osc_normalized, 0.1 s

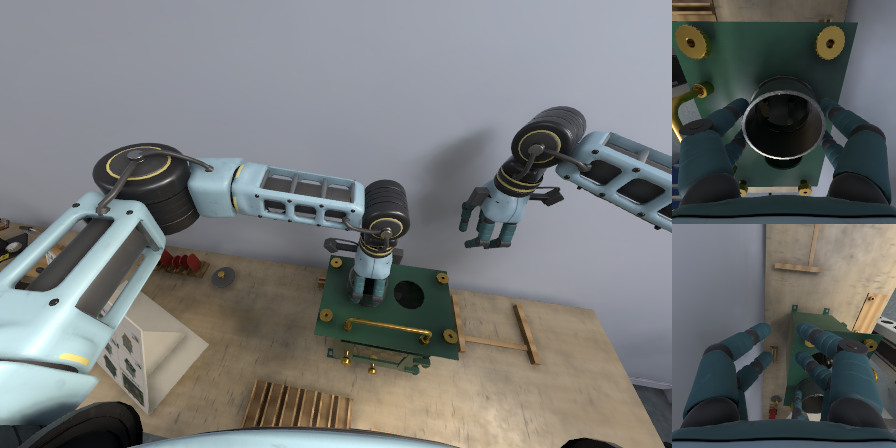R 452 -269 386, 0 0 -100, -100 0 0, 26, tips 19 -21 131, 19 21 131, -19 21 131, -19 -21 131. L 374 -50 311, 1 1 -100, 99 -11 1, 72, tips 19 44 131, 19 -44 131, -19 -45 131, -19 44 131. Base. Camera 131 3 785, 64 4 -77, 6 -100 0

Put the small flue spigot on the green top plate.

[0.000, 0.000, 0.000, 0.000, 0.000, 0.000, 0.53, 0.000, 0.000, 0.000, 0.000, 0.000, 0.000, 0.000, 0.000, 0.000, 0.000, 0.000, 0.000, 0.000, 0.000, 0.000, 0.000, 0.000, 0.000, -0.62, 0.000, 0.055, 0.000, 0.000, -0.055, 0.000, 0.000, -0.049, 0.000, 0.000, 0.049, 0.000, 0.000, 0.000, 0.000]
